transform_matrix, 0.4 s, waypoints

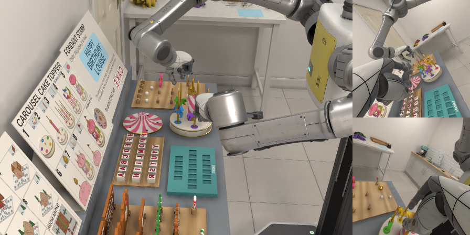R 578 -60 1103, -2 -30 -95, -71 -66 22, 11, tips 15 31 134, 16 70 136, 7 47 80, -10 44 71. L 489 301 1137, 9 -33 -94, -25 91 -34, 0, tips 27 -85 102, 31 -119 131, 5 -44 70, -10 -41 63. Base. Camera 560 1314 1768, 1 -86 -51, -100 -3 3
right matrix: 0.699 -0.715 -0.019 0.578 -0.686 -0.663 -0.298 -0.060 0.200 0.221 -0.954 1.103; gripper: 0.011; thumb: 0.015 0.031 0.134; index: 0.016 0.070 0.136; middle: 0.007 0.047 0.080; ring: -0.010 0.044 0.071
left matrix: -0.965 -0.248 0.090 0.489 -0.264 0.906 -0.331 0.301 0.001 -0.344 -0.939 1.137; gripper: 0.000; thumb: 0.027 -0.085 0.102; index: 0.031 -0.119 0.131; middle: 0.005 -0.044 0.070; ring: -0.010 -0.041 0.063
base: 0.000 0.000 0.000

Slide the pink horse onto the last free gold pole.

right matrix: 0.978 -0.065 0.197 0.603 -0.017 -0.972 -0.233 -0.166 0.207 0.225 -0.952 1.097
left matrix: -0.964 -0.248 0.090 0.489 -0.264 0.906 -0.330 0.300 0.000 -0.342 -0.940 1.138; middle: 0.005 -0.043 0.070
